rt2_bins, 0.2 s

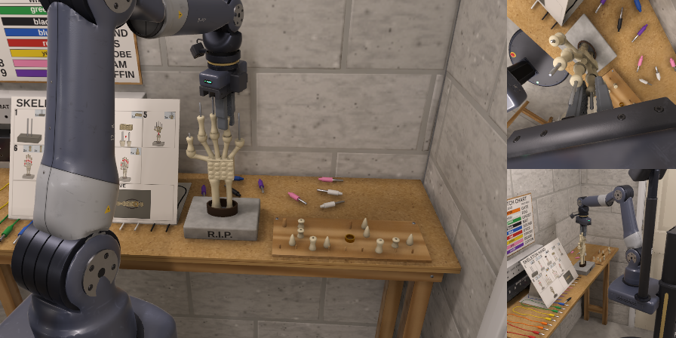R 509 -63 270, 1 0 -100, 98 -20 1, 15. Base. Camera -329 -404 674, 82 28 -50, 31 -95 -1

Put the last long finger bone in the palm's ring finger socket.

0 128 128 128 129 129 128 195 128 128 128
